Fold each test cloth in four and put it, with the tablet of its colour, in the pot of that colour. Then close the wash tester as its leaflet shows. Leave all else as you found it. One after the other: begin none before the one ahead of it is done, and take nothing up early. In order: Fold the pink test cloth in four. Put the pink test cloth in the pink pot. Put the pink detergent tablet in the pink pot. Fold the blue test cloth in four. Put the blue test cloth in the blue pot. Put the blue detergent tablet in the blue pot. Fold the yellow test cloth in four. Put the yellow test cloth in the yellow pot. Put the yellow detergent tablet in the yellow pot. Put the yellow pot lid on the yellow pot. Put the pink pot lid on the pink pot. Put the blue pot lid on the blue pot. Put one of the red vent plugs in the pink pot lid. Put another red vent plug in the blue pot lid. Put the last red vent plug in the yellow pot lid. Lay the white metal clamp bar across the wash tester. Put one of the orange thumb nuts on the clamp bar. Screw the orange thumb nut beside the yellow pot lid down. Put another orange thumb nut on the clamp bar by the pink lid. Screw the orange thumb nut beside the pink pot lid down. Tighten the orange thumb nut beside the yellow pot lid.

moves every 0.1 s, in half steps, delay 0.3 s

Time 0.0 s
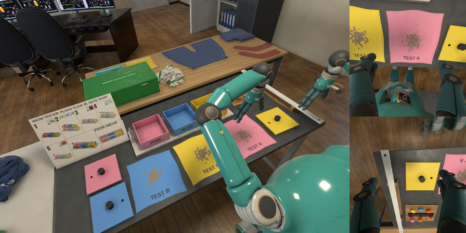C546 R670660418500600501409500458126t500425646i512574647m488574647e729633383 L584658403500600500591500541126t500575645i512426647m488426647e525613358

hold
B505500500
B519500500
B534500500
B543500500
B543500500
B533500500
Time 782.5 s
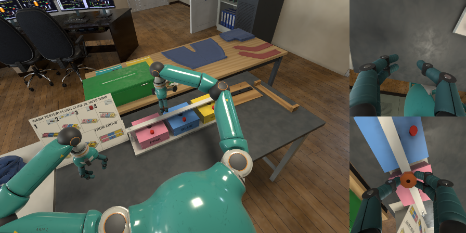C546 R475660427500600500512500401025t500479645i512521646m488520646e544625408 L403669342500600500582500557038t500528646i512473647m488473647e366629280

B500504500
hold
hold
hold
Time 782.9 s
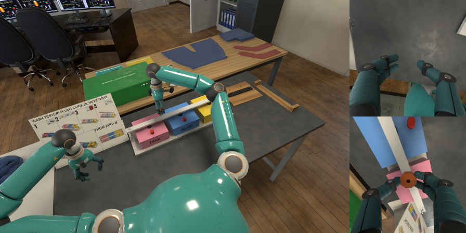C546 R472660425500600500512500401025t500479645i512521646m488520646e541625407 L400669340500600500582500557038t500528646i512473647m488473647e363629279

hold
hold
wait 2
R494500498500496500500
R486500493500492500500
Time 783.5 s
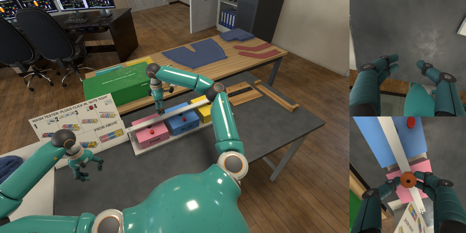C546 R472660425500600500512500401025t500479645i512521646m488520646e541625407 L401669341500600500582500557038t500528646i512473647m488473647e363629279

R475500489500484500500
R465500484500476500500
R453500478500470500500
R445502473500466500500
R441502473500466500500
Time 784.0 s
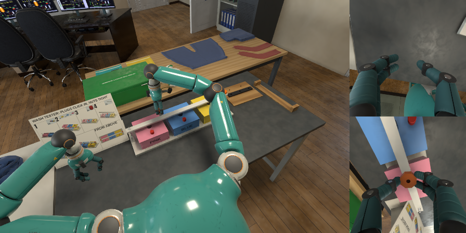C546 R468660424500600500521500402025t500479645i512521646m488520646e536626406 L401669341500600500582500557038t500528646i512473647m488473647e363629279

R439502473500466502500e447496485
R439502471500464502500
R439502469502464500500
R437502469502466500500
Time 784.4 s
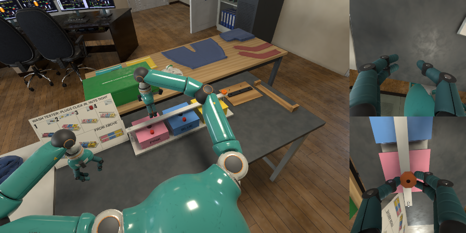C546 R456661418501600500545499411025t500479645i512521646m488520646e525626404 L401669341500600500582500557038t500528646i512473647m488473647e363629279

R435504471500466502500
R433508469500464502500
R433512469500466500500
R437512471500470500500e440502461
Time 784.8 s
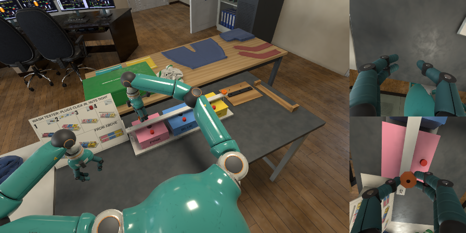C546 R443661411500600500567500426025t500479645i512521646m488520646e511626399 L401669341500600500582500557038t500528646i512473647m488473647e363629279

R445512475502474502500
R463508482502480502500
R477506489500488500500
R488502495
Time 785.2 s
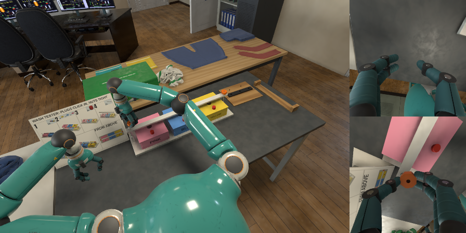C546 R429663405500600500583500444025t500479645i512521646m488520646e498627391 L401669341500600500582500557038t500528646i512473647m488473647e363629279

hold
hold
hold
hold
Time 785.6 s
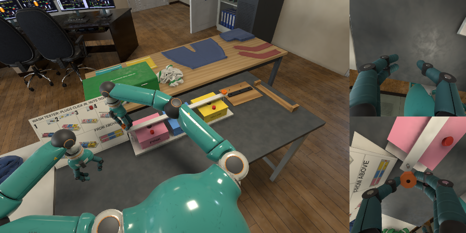C546 R424665403500600500587500451025t500479645i512521646m488520646e494628389 L401669341500600500582500557038t500528646i512473647m488473647e363629279

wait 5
R504500504
R508500510
R509504516
R511508519
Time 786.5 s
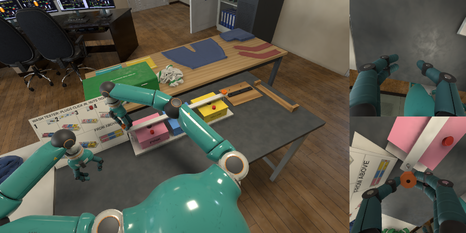C546 R424665403500600500587500451025t500479645i512521646m488520646e495628389 L401669341500600500582500557038t500528646i512473647m488473647e363629279

R509512514
R506514508
R502514502
R500510500
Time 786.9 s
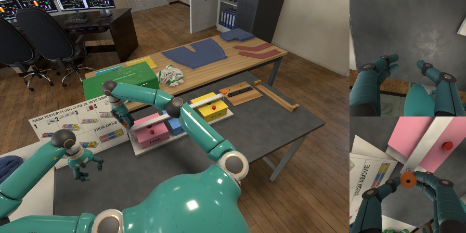C546 R427666406500600500587500451025t500479645i512521646m488520646e497629391 L401669341500600500582500557038t500528646i512473647m488473647e363629279

R500506500
hold
hold
hold
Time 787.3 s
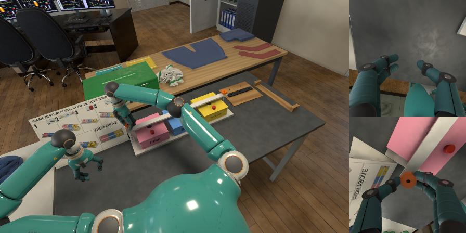C546 R427668407500600500587500451025t500479645i512521646m488520646e497630392 L401669341500600500582500557038t500528646i512473647m488473647e363629279

R500502500
R500504500
R500506500
R500504500
R500504500
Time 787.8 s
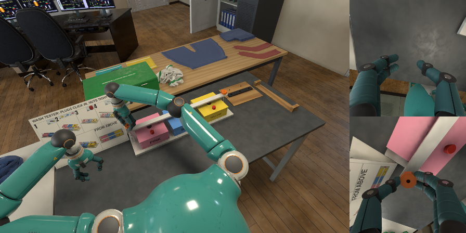C546 R427669407500600500587500451025t500479645i512521646m488520646e498631392 L401669341500600500582500557038t500528646i512473647m488473647e363629279

R500506500
R500506500
R500506500
R500506500
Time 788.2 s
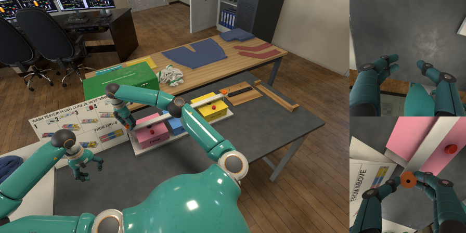C546 R427670407500600500587500451025t500479645i512521646m488520646e498631393 L401669341500600500582500557038t500528646i512473647m488473647e363629279

R500506500
hold
hold
hold
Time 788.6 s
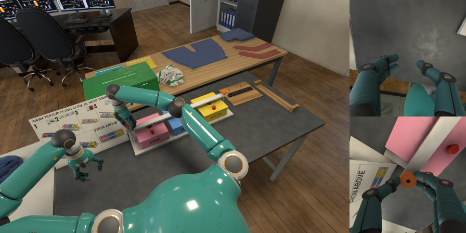C546 R427672407500600500587500451025t500479645i512521646m488520646e498632393 L401669341500600500582500557038t500528646i512473647m488473647e363629279

R500502500
R500504500
R500506500
R500506500
hold
R500506500
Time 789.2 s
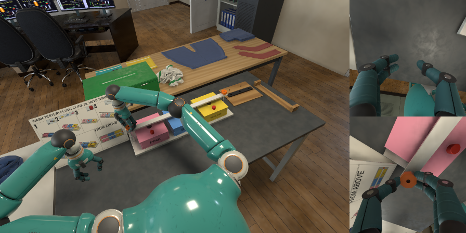C546 R427672407500600500587500451025t500479645i512521646m488520646e498632393 L401669340500600500582500557038t500528646i512473647m488473647e363629279

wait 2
R500506502500542500500e502496500
R500506502500586500500
R502506502500604498500
R502506502500606498500e502494498
R502506502500606500500
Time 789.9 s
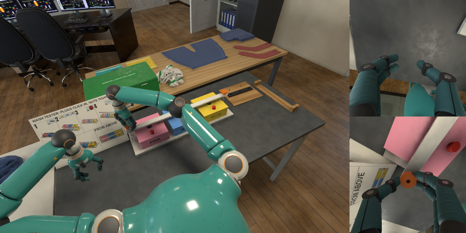C546 R427672407500600500575500434025t500479645i512521646m488520646e499632393 L401669340500600500582500557038t500528646i512473647m488473647e363629279

R502506502500606500500
R502506502498606500500
R502506500500606498500e502494498
R502506500500606498500
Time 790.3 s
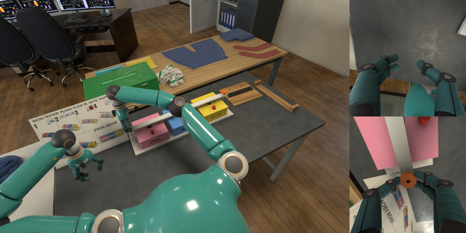C546 R427672407500600501506501400025t500479645i512521646m488520646e499631393 L401669340500600500582500557038t500528646i512473647m488473647e363629279

R502506500500606500500
R502506500500606500500e504492500
R502506500500606498500
R500506500498606498500
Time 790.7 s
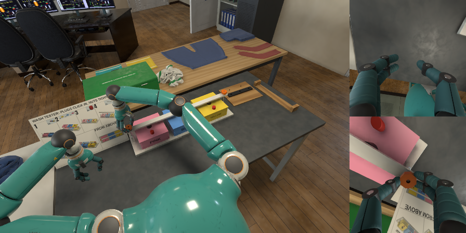C546 R427672407500600500434500425025t500478645i512521646m488520646e499629393 L401669340500600500582500557038t500528646i512473647m488473647e363629279

R500506500500606500500e504492498
R502506500500604500500
R500506500500606500500
R500506500500606498500
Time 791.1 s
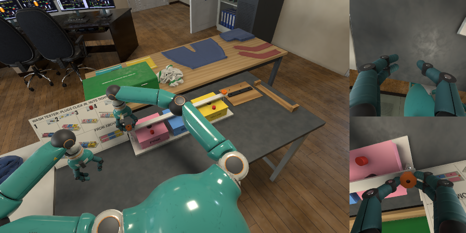C546 R427672407500600500400500494025t500478645i512521646m488520646e500627392 L401669340500600500582500557038t500528646i512473647m488473647e363629279

R500506498500606498500m500485495e500490494
R500506500500606500500
R500506500500606500500
R500506500500606500500e498492498
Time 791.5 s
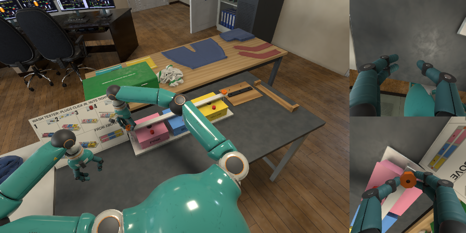C546 R427672407500600500425500566025t500478645i512521646m488520646e500626392 L401669340500600500582500557038t500528646i512473647m488473647e363629279

R498506500500606498500
R498506500500604498500e498492492
R498506500500604500500
R498506502500606500500e500490494
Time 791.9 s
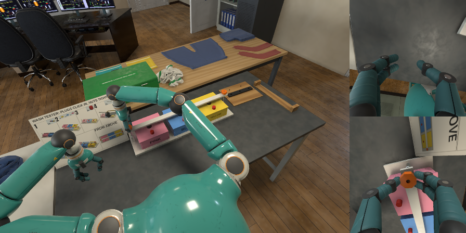C546 R427672406500600500494500600025t500478645i512521646m488520646e500624391 L401669340500600500582500557038t500528646i512473647m488473647e363629279

R500506502500606500500
R498506502500606500500
R498506502500598498500e496492490
R500506502500562498500
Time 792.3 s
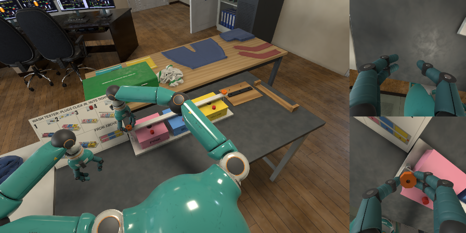C546 R427672406500600500566500575025t500478645i512521646m488520646e500621390 L401669340500600500582500557038t500528646i512473647m488473647e363629279

R500506502500524500500
hold
hold
Rt500515495i500488496m500489497
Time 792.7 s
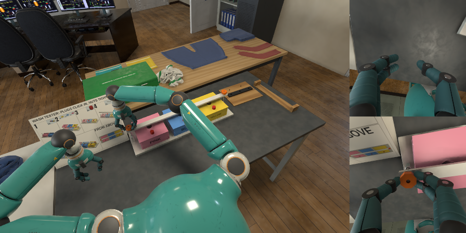C546 R427673406500600500596500528025t500478645i512521646m488520646e499620388 L401669340500600500582500557038t500528646i512473647m488473647e363629279

Rt500505498i500496499m500496499
Rt500499500i500501500m500501500
Rt500498500i500502500m500502500
Rt500497500i500503500m500503500
Rt500496500i500504500m500504500
Rt500495500i500505500m500506500
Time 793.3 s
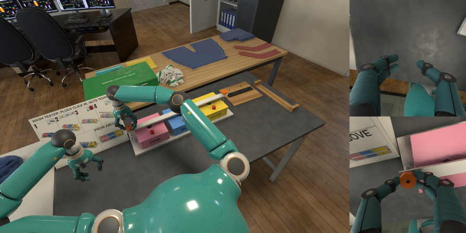C546 R427673407500600500596500527029t500476645i512523646m488522646e499620389 L401669340500600500582500557038t500528646i512473647m488473647e363629279

hold
hold
hold
R500500500500492500500
